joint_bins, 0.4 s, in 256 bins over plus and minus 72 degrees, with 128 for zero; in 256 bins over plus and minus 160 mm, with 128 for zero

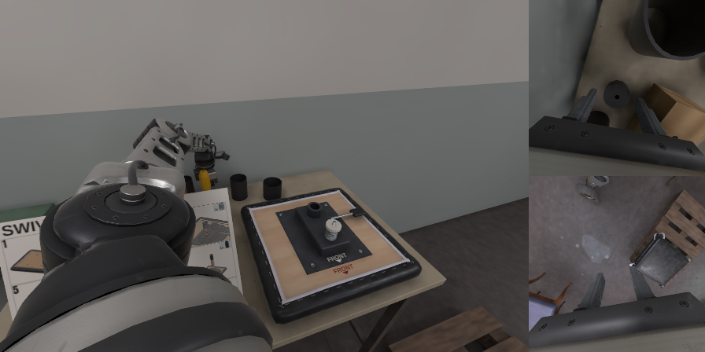R joints 83 96 -80 115 -88 92 -101, 319 -445 947, 0 0 -100, 86 51 0, 44. L joints 70 79 -118 32 -48 64 -62, 247 740 779, 0 0 -100, -8 -100 0, 68. Torso joints 384. Base. Head 58 33. Camera 87 76 1277, 44 71 -54, 85 -53 0

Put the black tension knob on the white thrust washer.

128 128 128 128 128 128 128 103 114 121 130 117 141 127 124 157 128 128 128 128 128 128
